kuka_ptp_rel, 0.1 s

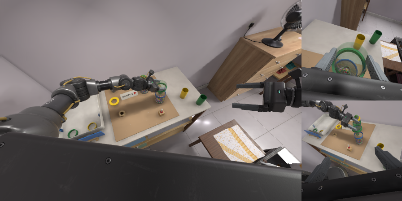R joints 76 93 -74 129 -37 24 -106, 414 -333 1235, 36 75 -55, 90 -43 1, 110. L joints 59 26 -86 88 -15 -15 -113, 624 -11 1022, 49 -72 -49, -83 -56 0, 73. Torso joints 903. Base. Head 7 57. Camera 119 9 1586, 54 6 -84, 12 -99 0

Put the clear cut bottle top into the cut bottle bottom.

R: PTP_REL {A1 0.04, A2 0.03, A3 0.04, A4 0.22, A5 -0.01, A6 -0.14, A7 0.13}
L: PTP_REL {A1 -1.36, A2 -0.79, A3 -0.49, A4 -2.44, A5 1.57, A6 1.45, A7 -1.55}
L: GRIP(72.5)
